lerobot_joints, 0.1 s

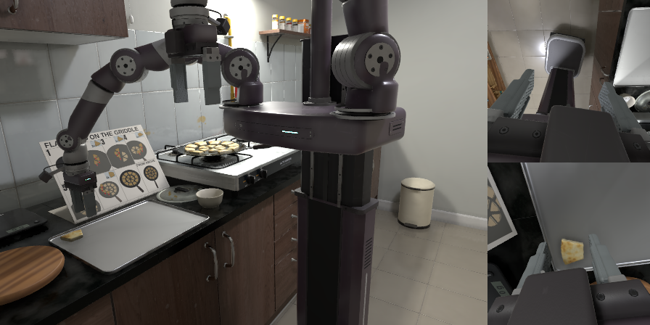R joints 38 68 26 49 -1 38 129, 445 -498 77, -1 0 -100, -23 97 0, 56. L joints -32 6 13 106 0 55 32, 351 6 425, 0 0 -100, 0 -100 0, 94. Torso joints 877. Base. Camera 709 532 464, -64 -72 -26, -74 67 -4
{"right_j1.pos": 38.5, "right_j2.pos": 67.6, "right_j3.pos": 25.8, "right_j4.pos": 49.5, "right_j5.pos": -0.9, "right_j6.pos": 37.6, "right_j7.pos": 129.1, "right_grip.pos": 59, "left_j1.pos": -32.2, "left_j2.pos": 5.8, "left_j3.pos": 13.2, "left_j4.pos": 106.4, "left_j5.pos": -0.1, "left_j6.pos": 54.6, "left_j7.pos": 32.2, "left_grip.pos": 100, "t1.pos": 877.1, "forward.pos": 0.0, "left.pos": 0.0, "turn_left.pos": 0.0}

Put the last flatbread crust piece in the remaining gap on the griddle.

{"right_j1.pos": 35.4, "right_j2.pos": 77.1, "right_j3.pos": 19.4, "right_j4.pos": 40.7, "right_j5.pos": -0.4, "right_j6.pos": 43.0, "right_j7.pos": 136.8, "right_grip.pos": 59, "left_j1.pos": -32.2, "left_j2.pos": 5.7, "left_j3.pos": 13.2, "left_j4.pos": 106.4, "left_j5.pos": 0.0, "left_j6.pos": 54.7, "left_j7.pos": 32.2, "left_grip.pos": 100, "t1.pos": 877.2, "forward.pos": 0.0, "left.pos": 0.1, "turn_left.pos": 0.0}
